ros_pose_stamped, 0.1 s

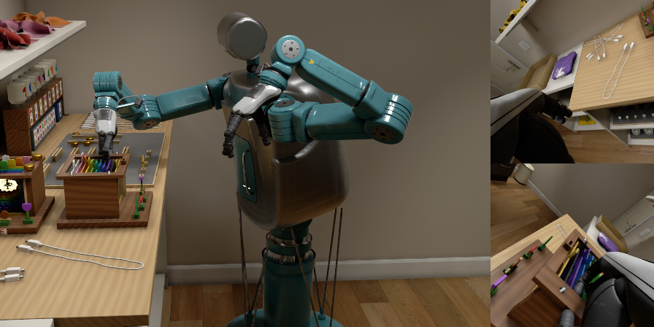R 561 76 121, 7 7 -100, 26 96 8, 12, tips 18 28 106, 18 67 107, 6 45 62. L 297 469 246, 0 0 -100, -91 -42 0, 96, tips 15 12 123, 21 -106 124, 4 -106 125. Base. Camera 737 1797 638, -30 -91 -30, -95 31 1
right_pose: {position: {x: 0.5610, y: 0.0756, z: 0.1206}, orientation: {x: 0.133, y: 0.990, z: 0.037, w: 0.028}}
right_gripper: {position: 0.0124}
right_thumb: {thumb_x: 0.0177, thumb_y: 0.0283, thumb_z: 0.1062}
right_index: {index_x: 0.0176, index_y: 0.0669, index_z: 0.1074}
right_middle: {middle_x: 0.0061, middle_y: 0.0445, middle_z: 0.0625}
left_pose: {position: {x: 0.2968, y: 0.4693, z: 0.2457}, orientation: {x: 0.843, y: -0.537, z: 0.000, w: 0.001}}
left_gripper: {position: 0.0960}
left_thumb: {thumb_x: 0.0152, thumb_y: 0.0120, thumb_z: 0.1231}
left_index: {index_x: 0.0212, index_y: -0.1057, index_z: 0.1242}
left_middle: {middle_x: 0.0041, middle_y: -0.1062, middle_z: 0.1253}
base: {forward: 0.0000, left: 0.0000, turn_left: 0.000}

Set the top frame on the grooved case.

right_pose: {position: {x: 0.5613, y: 0.0755, z: 0.1191}, orientation: {x: 0.133, y: 0.990, z: 0.037, w: 0.027}}
right_gripper: {position: 0.0190}
right_thumb: {thumb_x: 0.0167, thumb_y: 0.0223, thumb_z: 0.1052}
right_index: {index_x: 0.0166, index_y: 0.0729, index_z: 0.1074}
right_middle: {middle_x: 0.0061, middle_y: 0.0445, middle_z: 0.0645}
left_pose: {position: {x: 0.2967, y: 0.4694, z: 0.2455}, orientation: {x: 0.843, y: -0.537, z: 0.000, w: 0.001}}
base: {forward: 0.0000, left: 0.0001, turn_left: 0.000}
